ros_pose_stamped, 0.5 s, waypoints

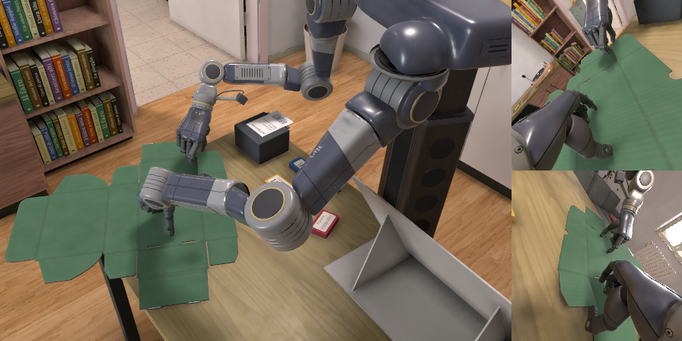R 432 -201 26, 14 4 -99, 45 89 10, 30, tips 15 15 108, 16 76 107, 6 44 74, -10 40 66, -22 39 60. L 526 5 17, 1 -1 -100, -20 98 -1, 50, tips 15 0 124, 15 -88 126, 6 -44 71, -10 -40 63, -21 -39 57. Base. Camera 446 888 903, -12 -75 -65, -98 17 -1
right_pose: {position: {x: 0.4318, y: -0.2012, z: 0.0260}, orientation: {x: 0.232, y: 0.970, z: 0.038, w: 0.064}}
right_gripper: {position: 0.0305}
right_thumb: {thumb_x: 0.0150, thumb_y: 0.0146, thumb_z: 0.1079}
right_index: {index_x: 0.0163, index_y: 0.0764, index_z: 0.1073}
right_middle: {middle_x: 0.0060, middle_y: 0.0436, middle_z: 0.0740}
right_ring: {ring_x: -0.0100, ring_y: 0.0400, ring_z: 0.0664}
right_little: {little_x: -0.0216, little_y: 0.0391, little_z: 0.0600}
left_pose: {position: {x: 0.5265, y: 0.0051, z: 0.0166}, orientation: {x: -0.103, y: 0.995, z: -0.007, w: 0.003}}
left_gripper: {position: 0.0504}
left_thumb: {thumb_x: 0.0154, thumb_y: -0.0003, thumb_z: 0.1239}
left_index: {index_x: 0.0152, index_y: -0.0876, index_z: 0.1256}
left_middle: {middle_x: 0.0062, middle_y: -0.0439, middle_z: 0.0709}
left_ring: {ring_x: -0.0099, ring_y: -0.0400, ring_z: 0.0632}
left_little: {little_x: -0.0209, little_y: -0.0391, little_z: 0.0569}
base: {forward: 0.0000, left: 0.0000, turn_left: 0.000}

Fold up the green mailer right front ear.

right_pose: {position: {x: 0.4321, y: -0.1385, z: 0.0615}, orientation: {x: 0.232, y: 0.970, z: 0.041, w: 0.061}}
right_gripper: {position: 0.0253}
right_thumb: {thumb_x: 0.0190, thumb_y: 0.0196, thumb_z: 0.1049}
right_index: {index_x: 0.0163, index_y: 0.0766, index_z: 0.1074}
right_middle: {middle_x: 0.0059, middle_y: 0.0436, middle_z: 0.0738}
right_ring: {ring_x: -0.0100, ring_y: 0.0400, ring_z: 0.0666}
right_little: {little_x: -0.0214, little_y: 0.0391, little_z: 0.0601}
left_pose: {position: {x: 0.5235, y: 0.0093, z: -0.0004}, orientation: {x: -0.102, y: 0.995, z: -0.005, w: 0.002}}
left_gripper: {position: 0.0348}
left_thumb: {thumb_x: 0.0149, thumb_y: -0.0061, thumb_z: 0.1239}
left_index: {index_x: 0.0148, index_y: -0.0861, index_z: 0.1263}
left_middle: {middle_x: 0.0063, middle_y: -0.0439, middle_z: 0.0670}
left_ring: {ring_x: -0.0099, ring_y: -0.0410, ring_z: 0.0592}
left_little: {little_x: -0.0203, little_y: -0.0401, little_z: 0.0544}
base: {forward: 0.0000, left: 0.0001, turn_left: 0.000}
